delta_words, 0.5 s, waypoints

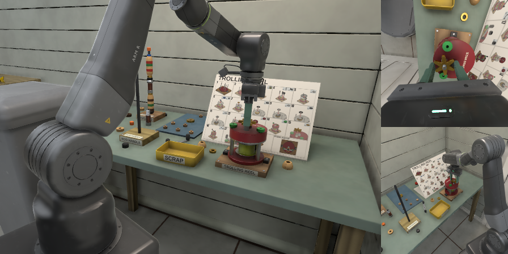R 186 250 794, 0 100 0, 24 0 97, 47. Base. Camera 417, 1 33 94, 100 -2 0

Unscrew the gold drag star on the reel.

R up 1 ccw 49 open 16
